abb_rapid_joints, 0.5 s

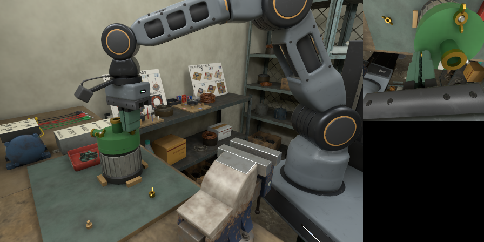R joints 14 24 84 0 72 126, 532 -117 1082, 0 0 -100, 65 -76 0, 2. Torso joints 499. Base. Camera 546 368 1259, -26 -90 -34, -96 29 -2
MoveAbsJ [13.7,23.6,84.2,-0.2,72.3,125.8], vmax, fine, tool0;
g_MoveTo 2.2;
Set_torso [498.9];
Set_base [0.0,0.0,0.0];

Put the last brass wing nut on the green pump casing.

MoveAbsJ [13.8,23.5,84.3,-0.1,72.1,127.0], vmax, fine, tool0;
g_MoveTo 15.2;
